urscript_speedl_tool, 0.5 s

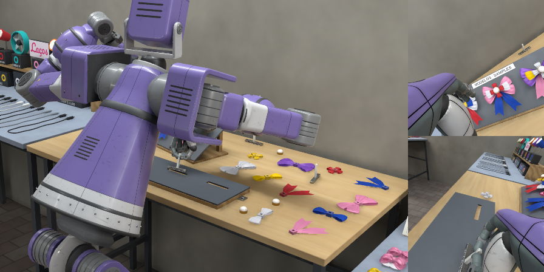R -61 640 1662, -22 94 -27, -71 4 71, 0, tips 18 36 106, 20 53 108, 6 44 63, -10 43 56. L -249 440 1902, 0 100 0, -62 0 -79, 96, tips 15 12 123, 21 -106 124, 4 -106 125, -13 -107 122. Base. Camera 690, 1 32 95, 100 -3 0

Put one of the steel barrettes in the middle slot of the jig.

speedl(in_tool([0.009, 0.002, 0.005, -0.03, -0.49, -0.05]), a=5) # right
rq_move(254) # right
set_thumb([0.000, 0.000, 0.000]) # right
set_index([0.000, 0.000, 0.000]) # right
set_middle([0.000, 0.000, 0.000]) # right
set_ring([0.000, 0.000, 0.000]) # right
speedl(in_tool([0.000, 0.000, 0.000, 0.00, 0.00, 0.00]), a=5) # left
rq_move(0) # left
set_thumb([0.000, 0.000, 0.000]) # left
set_index([0.000, 0.000, 0.000]) # left
set_middle([0.000, 0.000, 0.000]) # left
set_ring([0.000, 0.000, 0.000]) # left
set_base([0.000, 0.000, 0.000])
